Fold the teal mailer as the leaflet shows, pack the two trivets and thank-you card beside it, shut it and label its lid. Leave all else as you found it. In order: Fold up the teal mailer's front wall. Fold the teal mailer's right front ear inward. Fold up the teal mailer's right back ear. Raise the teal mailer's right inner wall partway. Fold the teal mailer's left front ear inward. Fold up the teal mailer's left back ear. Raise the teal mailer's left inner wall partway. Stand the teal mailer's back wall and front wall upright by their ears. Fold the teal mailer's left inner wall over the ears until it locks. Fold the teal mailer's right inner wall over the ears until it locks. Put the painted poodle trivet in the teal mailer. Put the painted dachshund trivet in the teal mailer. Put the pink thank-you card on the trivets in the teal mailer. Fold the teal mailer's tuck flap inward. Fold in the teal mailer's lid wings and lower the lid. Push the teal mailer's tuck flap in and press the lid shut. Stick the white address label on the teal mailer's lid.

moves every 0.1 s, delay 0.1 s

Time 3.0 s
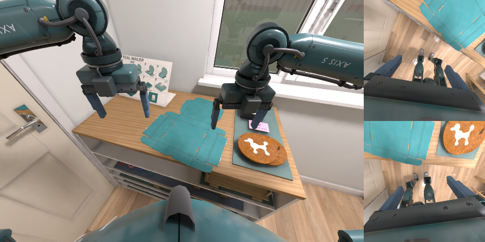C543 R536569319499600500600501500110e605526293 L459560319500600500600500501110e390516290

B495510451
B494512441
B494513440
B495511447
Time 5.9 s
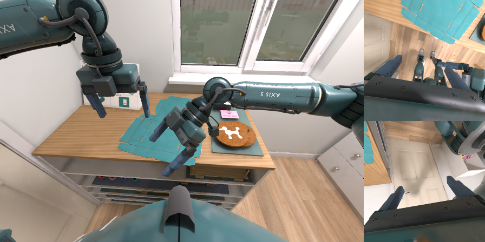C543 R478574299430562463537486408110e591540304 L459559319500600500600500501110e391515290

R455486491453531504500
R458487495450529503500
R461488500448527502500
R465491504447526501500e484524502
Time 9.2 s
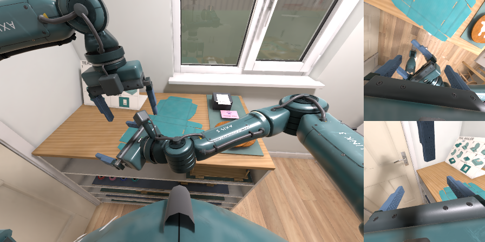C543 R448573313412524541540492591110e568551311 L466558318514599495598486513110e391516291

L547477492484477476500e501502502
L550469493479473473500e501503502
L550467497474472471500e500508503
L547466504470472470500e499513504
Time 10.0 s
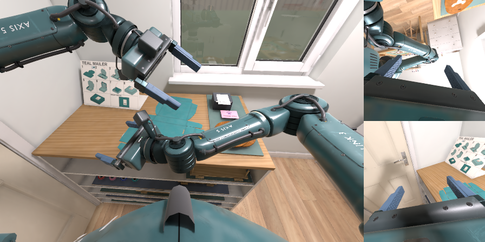C543 R448573313412524541540491591110e568551311 L503534319586547481534473590110e392522294

L506467560452467470500e498523503
L496472571451467470500e499522503
L488480581451468469500e504521506
L480491586451469469500e508521508
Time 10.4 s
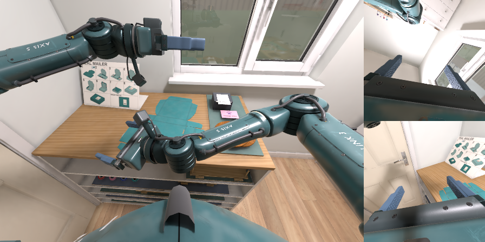C543 R448573313412524541540491591110e568551311 L507520343599502511489534593110e392531295

L472505585451471470500
L466518579453472471500
L462530570456473472500
L461540560459475474500
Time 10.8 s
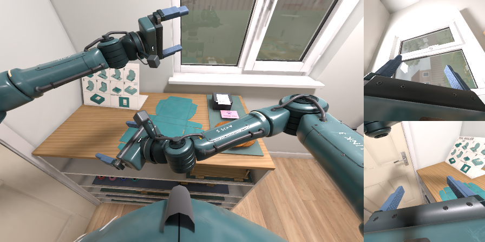C543 R448573313412524541540492591110e568551311 L497521378581486557487591541110e395539299

L462547549462476476500
L465548538466478479500
L470548528470481482500
L474543520475483485500
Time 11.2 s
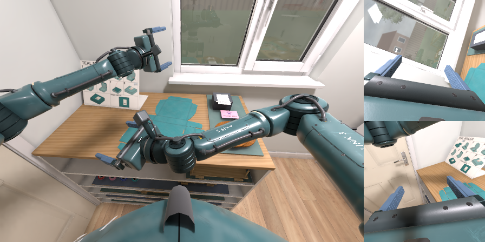C543 R448573313412524541540492591110e568551311 L481539399554502584516598487110e399546300

L480536513480486488500
L485528508486490491500e502503501
L490519504491493495500e502502501
L495509502495496498500
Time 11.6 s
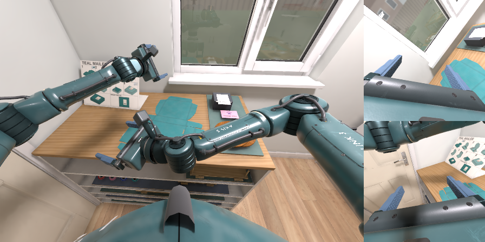C543 R448573313412524541540492591110e568551311 L473554405538520590539585464110e401550301

L499502500498499499500
L500500500
hold
hold
R504510500495506501460 L499515495494496498480
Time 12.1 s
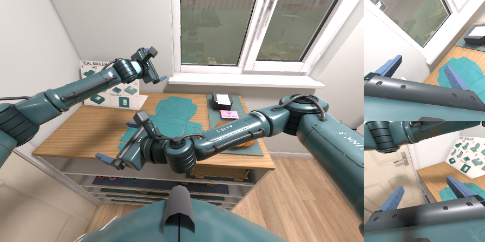C543 R448573313412524541540491591110e568551311 L471557405535524590542582462110e401551301

R509519500490511502460 L497531491488491495500
R511524499488514503460 L497539489485489493500
R512523501489514503460 L496538489485489493500
R511524500489514503460e497527492 L496538488485489493500
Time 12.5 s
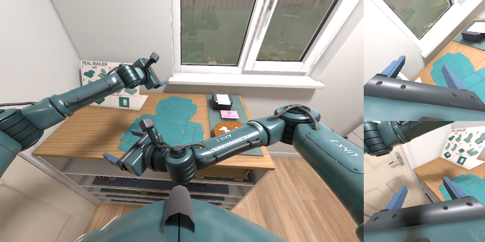C543 R451580313417527549552503586087e568560309 L470567402528534590551574456090e402555301

R511524500488514503460 L496538488484489494500e504508500
R511524499488514502460 L497538488484489494500e505508500
R512524500488514502460 L497538488484489494500e506509500
R512525500488514503460 L497539487485489493500e506510500
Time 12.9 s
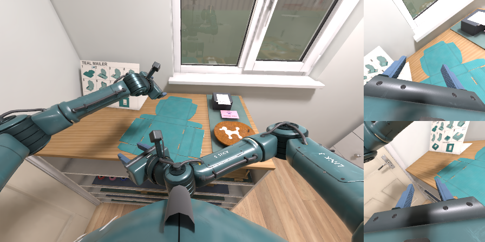C543 R455590313427534560567519572051e567571305 L468582397518551584565558451090e404559301

R512525499488514503460 L496537487485489493500
R511524499488514502467 L496538487485489494500
R511525499488514502500 L497538487484489494500
R512525499488514503500 L498538487484489493500
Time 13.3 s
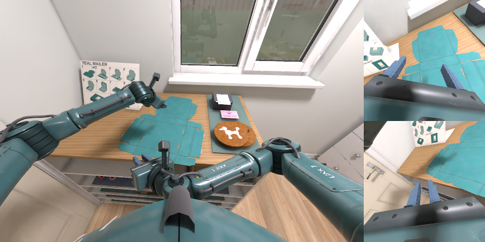C543 R461600313438542567579532552015e566581300 L467598392511567573577541451090e406563301

R512525498488514503500e497518487 L498536487485489493500
R512525498488515502500e497516488 L498537486485489494500
R511524498488514502500e497515487 L497537486485489494500
R512525498488514502500e499516486 L498537486485489493500
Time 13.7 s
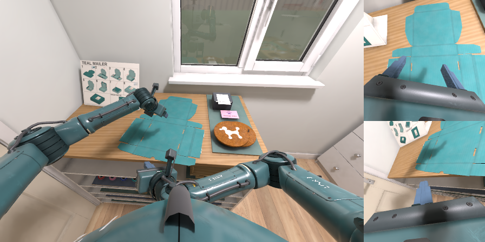C543 R465611312451552570586543528000e565589294 L466614386507581558588523458090e410568300

R512525498488514502500e499515486 L498536486485489493500
R512525498488514502500e499514486 L499536485485490493500
R511523498489513503500e500512487 L499534486486490494500
R507515499494508502500 L499522491491494496500
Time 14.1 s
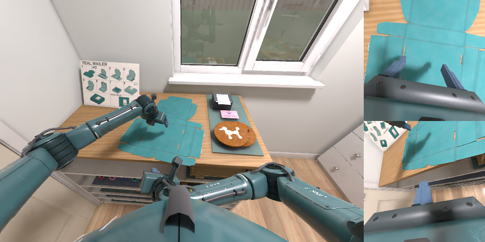C543 R470622312463563568587549502000e564595288 L465629380508591540595506469090e414573300

hold
L499500500499500500500
hold
R500500500
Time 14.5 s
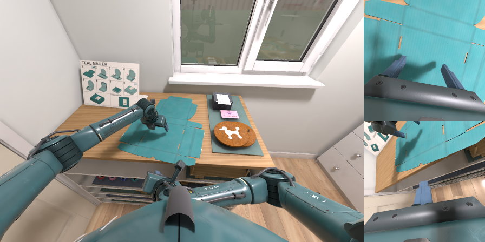C543 R472625311467566567586550493000e564597286 L465635378509594533597500474090e416575300

hold
hold
R499510494 L499512499501500500500
R499520489499501500500 L497523498
R498525486 L497526497
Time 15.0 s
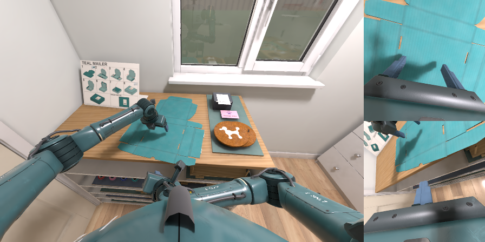C543 R472627311467566567586550494000e564598285 L465636378509594533597500474090e416575299

R498524487 L499519499
R499524487e498507491 L500512500
R499526489e498506492 L500512498
R499527493e498506492 L499512492499498499500
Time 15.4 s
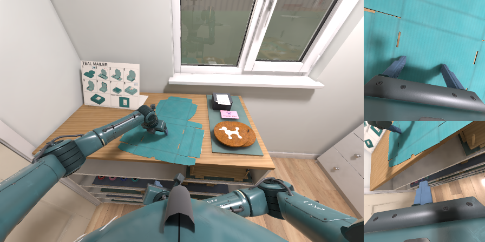C543 R472637306468566567586550492000e563602281 L464642378508593535597501474090e417578299

R499527497e498506492 L499512484498497499500
R500526501e499504494 L498512474497495500500
R500523506e499502496 L496513468497494500500
R501516515e500499502 L495513464498494499500
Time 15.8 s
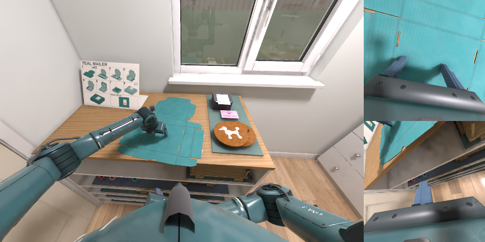C543 R471648303468566567586550492000e563604278 L464642373507593536598501478090e413579296

R501509520e501497506 L495513461497494499500e479507483
R501503515 L495514461497493499500
L495514464496493499500
R500500501 L496514468496495499500
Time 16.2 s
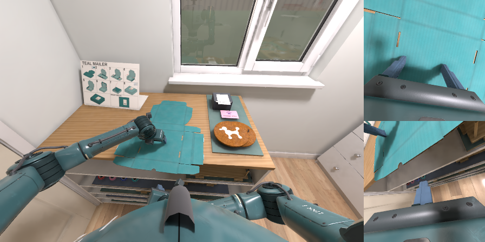C543 R472653309468566567586550492000e563603279 L462642360504593538599501486090e405581290

L497514475496496499500
L497514483
hold
hold
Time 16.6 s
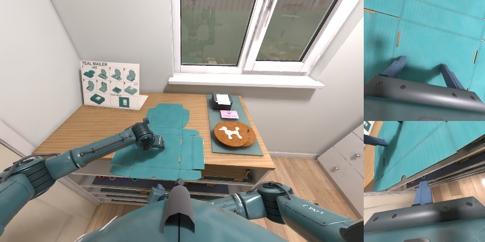C543 R472653310467566567586550492000e563603279 L461642352502593538600501492090e401583287

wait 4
R499500501
hold
R499501501
hold
hold
R501495506
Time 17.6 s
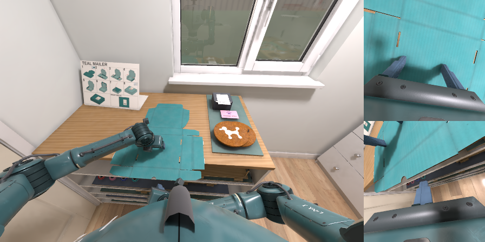C543 R472653310467566567586550492000e563603279 L461642352502593538600501492090e401583287

R503488510500500499500
R503478510
R501472506e503491511
R500470508e502490513
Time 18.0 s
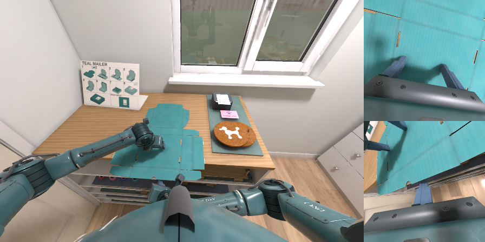C543 R472648312468567567587549492000e564602281 L461642352502593538600501492090e401583287

R501473513500500500500e503490513
R503477517497499501500e507488513
R505481519494497501500
R506486521493496500500
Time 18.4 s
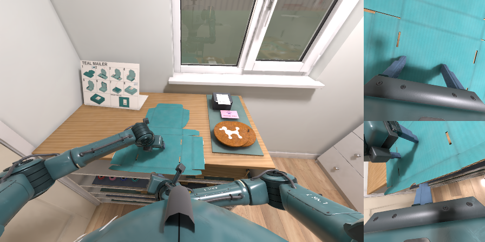C543 R473637316467568565587549492000e566597286 L461641352502593538600501492090e401583287

R504490523493496500500
R503494524494497501500
R503499523496498501500
R503506521497499500500
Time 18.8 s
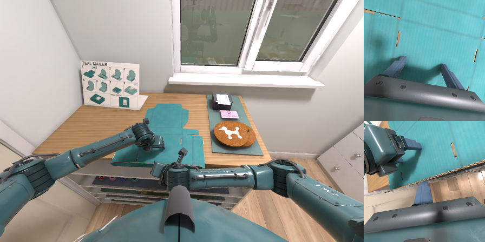C543 R475633323462575555587550492000e570591291 L461642352502593538600501492089e401583287

R502509516498499500500
R501500500498499500500e502496503
R503489483497498499500e504494504
R518480476496496493500
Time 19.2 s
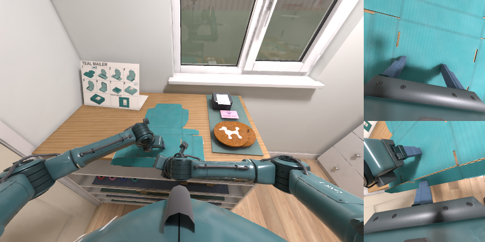C543 R475633327460576551586550493000e572589292 L461642352502593537600501492089e401583287

R536478476496494487500
R547481477497491483500
R546488477498491483500e526479504
R530495485498494489500
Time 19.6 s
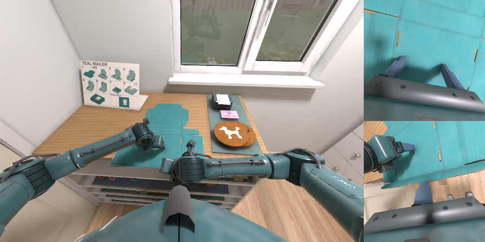C543 R487624316468584544593536498000e579583295 L461642352502593537600501492089e401583287

R511499495
hold
R499501501500500499500
hold
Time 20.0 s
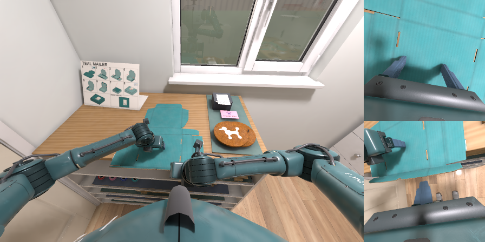C543 R495623312474587541596527503000e584580295 L461642352502593537600501492089e401583287

hold
hold
hold
R507501499500497495500
R514501498501495489500
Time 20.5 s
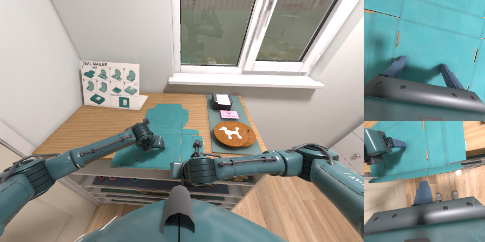C543 R495623312475587541596526504000e583580295 L461642352502593537600501492089e401583287

R518500498502494486500
R517501498501494486500
R516507499501494488500
R514515500501495490500
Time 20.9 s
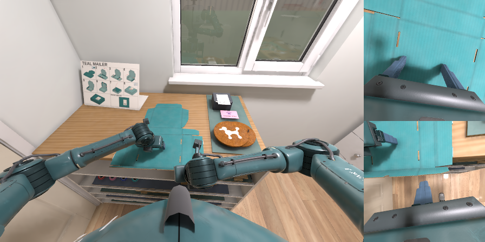C543 R502624310488590541599508513000e583577297 L461642352502593537600501492089e401583287

R512527502501496494500e506502497
R510535506501496498500
R508532516504497500500
R506521526507499501500
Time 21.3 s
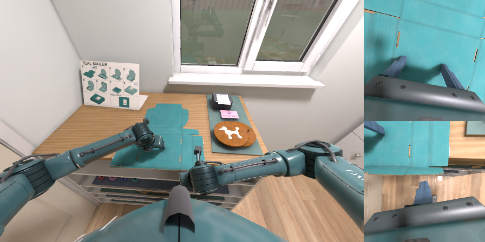C543 R507635312492590543598500519000e585577296 L461642352502593537600501492089e401583287

R502504533506500501500
R498490536503500501500e499487508
R489485537501500502500
R479487533499500503500
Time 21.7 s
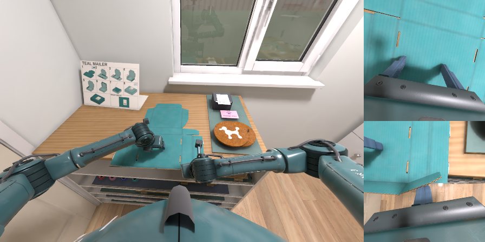C543 R508635325490587549598500519000e587576296 L461642352502593537600501492089e401583287

R470492526499500505500
R463497518498500508500
R461505507498500510500e478508504
R462510498498500510500
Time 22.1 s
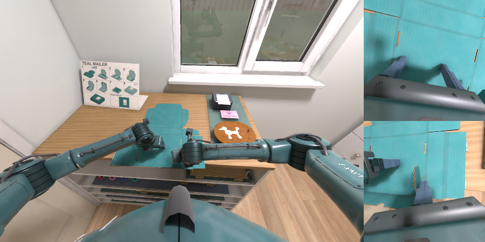C543 R495632335483586547598509519000e580575300 L461642352502593537600501492089e401583287

R468515490499500509500
R474516485498500508500
R484513487499500506500
R494506494
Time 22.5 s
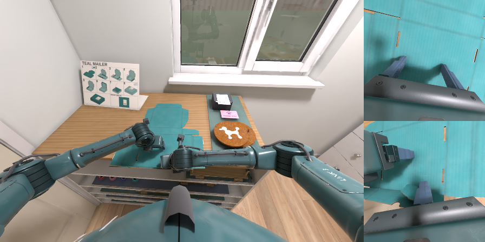C543 R483638331472585545596522518000e572581299 L461642352502593537600501492089e401583287

R512495509501500496500
R528486521501500490500e512480510
R540486519502500488500e520477508
R546494511501500488500
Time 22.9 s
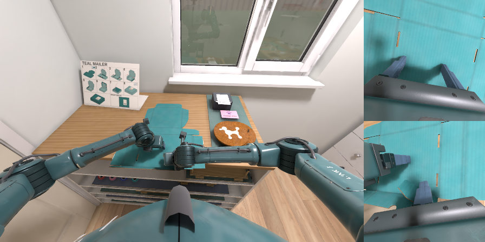C543 R489635335478586547597515519000e574579300 L461642352502593537600501492089e401583287

R544501517498503490500
R539505530495506492500
R534506539495508494500
R531506542496508496500e503489504
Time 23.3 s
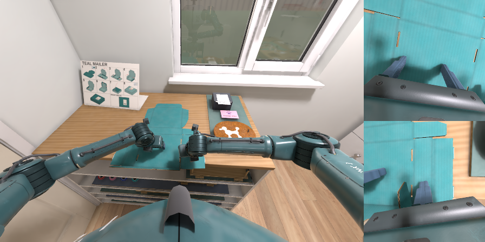C543 R507635343492589544599502513000e582573300 L461642352502593537600501492089e401583287

R527505544498507498500
R525505546499507499500
R524505546499507500500
R524505546500507500500
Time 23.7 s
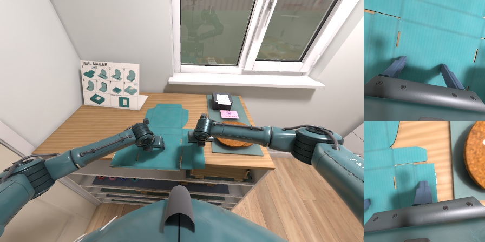C543 R519637361499591542600500503000e583570301 L461642352502593537600501492089e401583287

R523504547501507500500
R521505543500506499500
R514510528e486499505
R505515511500501500500
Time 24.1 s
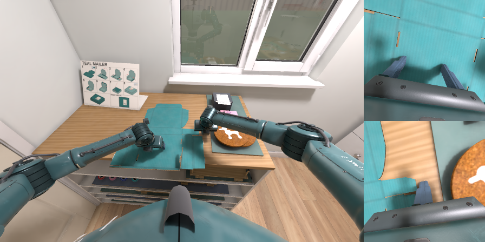C543 R529639379503591542600500493000e577569303 L461642352502593537600501492089e401583287

R499512501
R499509500
hold
hold
hold
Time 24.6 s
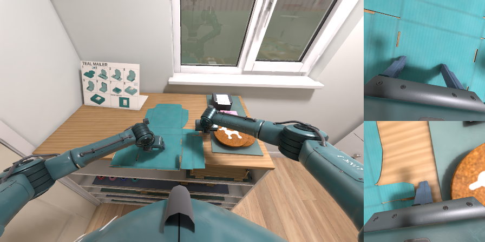C543 R529641381503591542600500493000e576569304 L461642352502593537600501492089e401583287

R494506500
R489503499500501500500
R483502499
R481500500
R486490500
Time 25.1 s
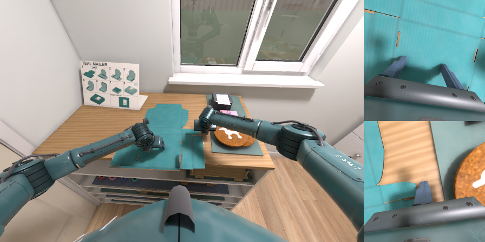C543 R527640380504590542600500492000e574570305 L461642352502593537600501492089e401583287

R492478501
R486467502500499503500
R480465502500499507500e504485505
R472466502501500511500
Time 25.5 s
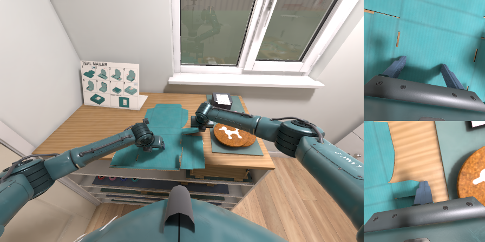C543 R523633380503591542600501492000e573567306 L461642352502593537600501492089e401583287

R465473502501500514500
R456486504501499517500
R450499506501499519500
R450514506501500519500
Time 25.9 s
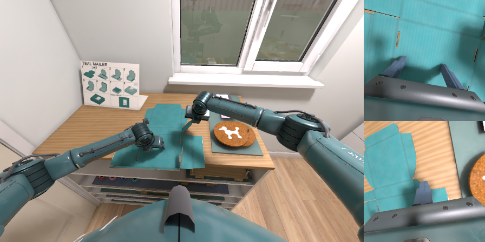C543 R510620382486589544598519493000e572564307 L461642352502593537600501492090e401583287

R453519504501500518500e478517497
R456525503501500512500
R460527503
R467529503
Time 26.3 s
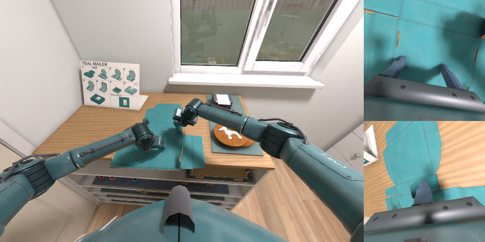C543 R491627383466582545591542493000e562571306 L461642352502593537600501492090e401583287

R476528502
R487521502
R496508501
R505485501 L499514496
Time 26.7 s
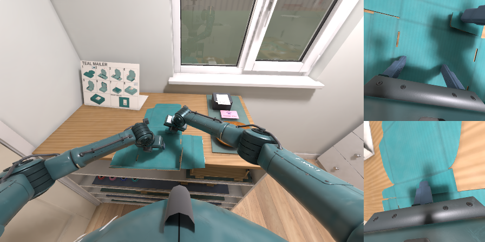C543 R481637384465582545590542493000e548574305 L461642352502593537600501492090e401583287

R514466500500500499500
R531460500500500494500e538480509
R543472496499500489500e538479507
R546486487499500487500
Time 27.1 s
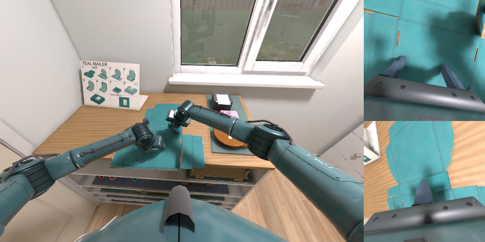C543 R487626384468583546592539493000e558570307 L461642352502593537600501492090e401583287

R543495476500501487500
R539501467502501487500
R535505461503501488500
R529509456503501490500
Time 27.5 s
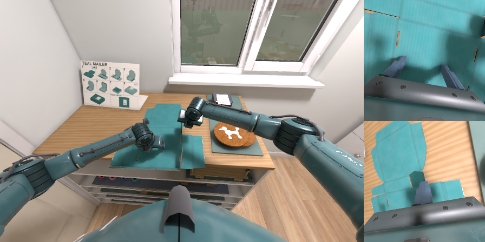C543 R504622374484587547597522493000e574566306 L461642352502593537600501492090e401583287

R522511454504501492500e528504487
R517512452505500493500e523504488
R514512451506500493500
R513511451506501494500
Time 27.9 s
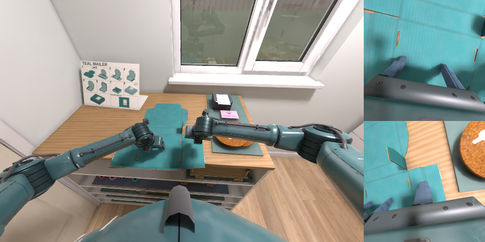C543 R514626355495585552599510493000e586568300 L461642352502593537600501492090e401583287

R513512451506501494500
R512514452505501495500
R509517454505500496500e504516488
R504524458504500497500e498518489
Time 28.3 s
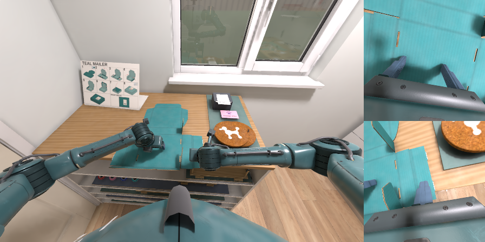C543 R519631334502580560600502492000e591574294 L461642352502593537600501492090e401583287

R499531463503500498500e494522488
R498539478502500500500e492522488
R499542494501500500500e493518491
R501529510e495508497
